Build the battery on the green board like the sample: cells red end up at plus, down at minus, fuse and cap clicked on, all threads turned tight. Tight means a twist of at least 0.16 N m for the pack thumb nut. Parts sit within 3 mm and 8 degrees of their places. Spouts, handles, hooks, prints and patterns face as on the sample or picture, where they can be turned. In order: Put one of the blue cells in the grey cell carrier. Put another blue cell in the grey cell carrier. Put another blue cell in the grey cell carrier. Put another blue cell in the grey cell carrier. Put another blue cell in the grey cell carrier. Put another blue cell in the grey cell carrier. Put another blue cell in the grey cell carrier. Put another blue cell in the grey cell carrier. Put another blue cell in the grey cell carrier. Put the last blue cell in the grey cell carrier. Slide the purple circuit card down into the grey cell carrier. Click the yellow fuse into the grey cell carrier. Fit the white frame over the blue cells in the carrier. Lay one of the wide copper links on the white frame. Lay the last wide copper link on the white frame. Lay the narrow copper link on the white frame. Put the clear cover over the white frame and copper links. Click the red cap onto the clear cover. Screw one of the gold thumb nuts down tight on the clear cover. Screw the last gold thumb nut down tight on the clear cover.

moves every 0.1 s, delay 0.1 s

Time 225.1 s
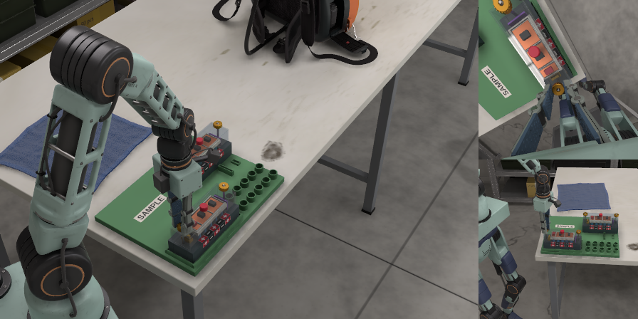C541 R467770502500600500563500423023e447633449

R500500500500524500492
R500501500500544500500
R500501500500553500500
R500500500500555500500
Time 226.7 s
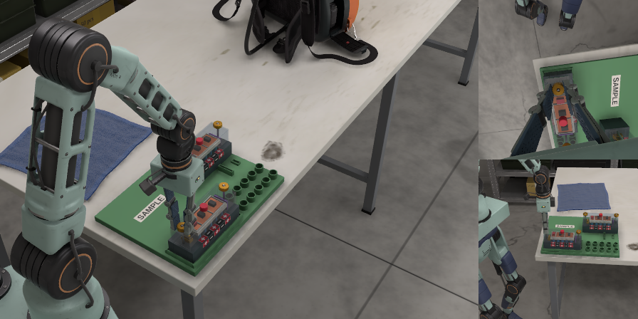C541 R467770502500600500417500555022e438632455

R500500500500555499500
R500500500500555500500
R500500500500555500500
R500500500500555500500
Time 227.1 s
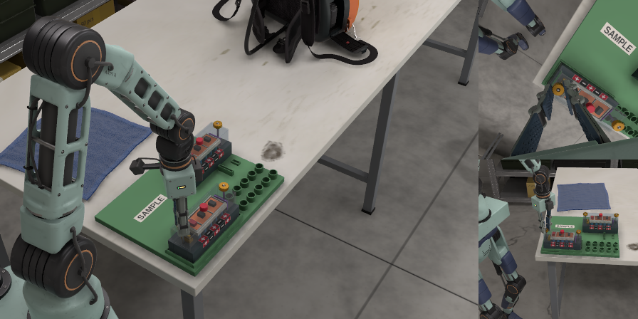C541 R467770502500600500485500599022e436632457

R500500500500555500500
R500500500500555500500
R500500500500555500500
R500500499500555499500
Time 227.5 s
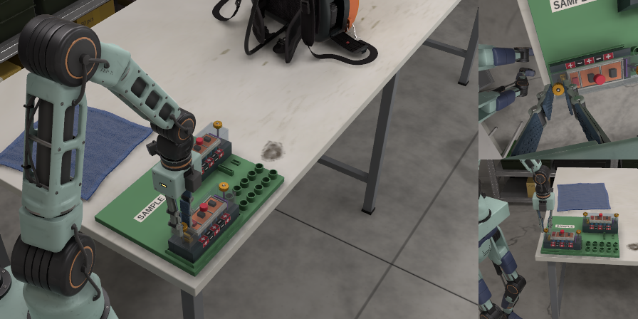C541 R467770502500600500563500578022e434632458

R500500499500555499500
R500500499500555500500
R500500499500555500500
R500500499500552499500
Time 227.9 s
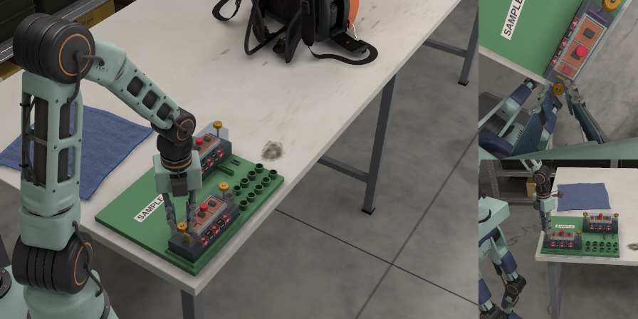C541 R467770502500600500600500506022e431632460

R500500499500532499500
hold
hold
hold
